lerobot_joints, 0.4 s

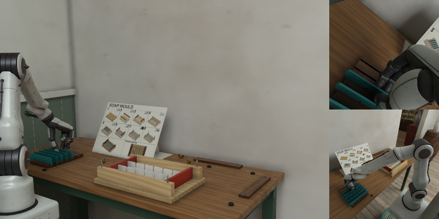R joints -40 8 117 -55 39 64, 539 308 49, 0 0 -100, 100 -1 0, 12, tips 21 50 176, 34 83 178, 9 84 178, -14 57 94, -30 55 85. Torso joints 400. Base. Camera -674 -1200 558, 81 56 -16, 56 -83 -2
{"j1.pos": -39.8, "j2.pos": 8.3, "j3.pos": 116.8, "j4.pos": -55.2, "j5.pos": 38.6, "j6.pos": 64.2, "grip.pos": 9, "thumb_x.pos": 21.3, "thumb_y.pos": 50.2, "thumb_z.pos": 176.2, "index_x.pos": 33.6, "index_y.pos": 83.2, "index_z.pos": 178.0, "middle_x.pos": 8.8, "middle_y.pos": 83.5, "middle_z.pos": 177.7, "ring_x.pos": -13.9, "ring_y.pos": 56.8, "ring_z.pos": 93.8, "little_x.pos": -30.5, "little_y.pos": 55.1, "little_z.pos": 84.5, "t1.pos": 400.3, "forward.pos": 0.0, "left.pos": 0.0, "turn_left.pos": 0.0}

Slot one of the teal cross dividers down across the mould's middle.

{"j1.pos": -39.8, "j2.pos": 8.3, "j3.pos": 116.9, "j4.pos": -55.2, "j5.pos": 38.6, "j6.pos": 64.2, "grip.pos": 0, "thumb_x.pos": 21.4, "thumb_y.pos": 56.1, "thumb_z.pos": 176.3, "index_x.pos": 33.7, "index_y.pos": 74.9, "index_z.pos": 178.1, "middle_x.pos": 8.8, "middle_y.pos": 75.5, "middle_z.pos": 177.8, "ring_x.pos": -13.9, "ring_y.pos": 56.8, "ring_z.pos": 93.9, "little_x.pos": -30.2, "little_y.pos": 55.2, "little_z.pos": 84.6, "t1.pos": 400.3, "forward.pos": 0.0, "left.pos": 0.1, "turn_left.pos": 0.0}
